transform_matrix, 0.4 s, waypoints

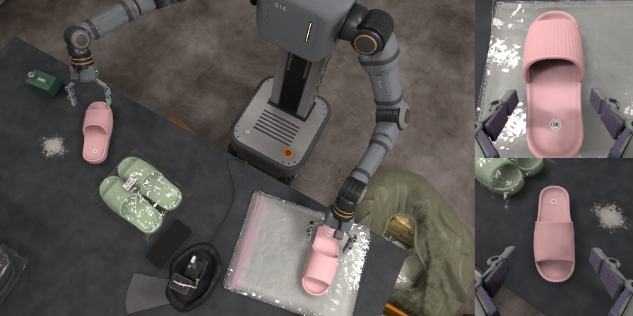R 570 -510 101, 52 31 -80, 51 -86 0, 106. L 578 406 36, 58 12 -80, 20 -98 0, 106. Camera 869 249 1250, -31 -18 -93, -51 86 0
right matrix: 0.684 0.513 0.518 0.570 0.411 -0.859 0.306 -0.510 0.602 0.004 -0.799 0.101; gripper: 0.106
left matrix: 0.785 0.204 0.584 0.578 0.165 -0.979 0.120 0.406 0.597 0.002 -0.802 0.036; gripper: 0.106

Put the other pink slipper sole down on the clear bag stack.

right matrix: 0.677 0.529 0.511 0.583 0.424 -0.849 0.317 -0.504 0.601 0.002 -0.799 0.045
left matrix: 0.798 0.106 0.593 0.569 0.086 -0.994 0.063 0.386 0.597 0.001 -0.802 0.079
